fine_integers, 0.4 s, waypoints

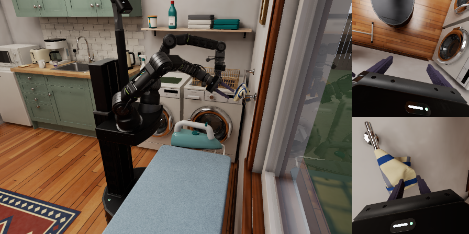R 606 170 1074, 87 4 -50, -50 -3 -87, 40. L 504 364 1070, 0 0 -100, 0 100 0, 110. Camera 659 -1139 1530, -27 86 -44, 96 30 -1
60612,16969,107431,-16198,15330,-8888,4014,50393,36365,106952,2,-31391,8,11000

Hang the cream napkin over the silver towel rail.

55565,16726,110363,-16216,15314,-8880,9253,50361,36361,106969,2,-31405,-11,11000
